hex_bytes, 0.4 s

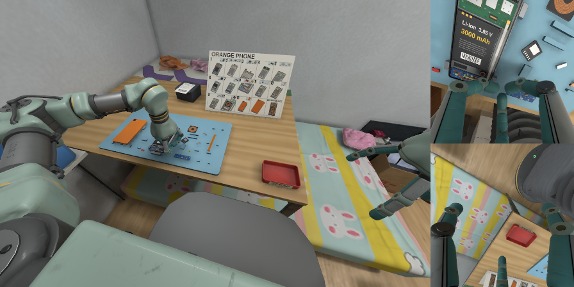R 377 303 141, 0 100 0, -97 0 26, 142, tips 0 -82 147, 71 41 147, -71 41 147. L -185 460 385, 1 100 -2, 79 0 61, 11, tips 0 13 132, 12 -7 132, -12 -7 132. Base. Camera 500, 0 75 66, 100 0 0

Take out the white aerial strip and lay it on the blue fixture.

8028067FE80080080000080080080080080080080080080084B7538367F680C9BFEB7800800800800800800800800800800800800
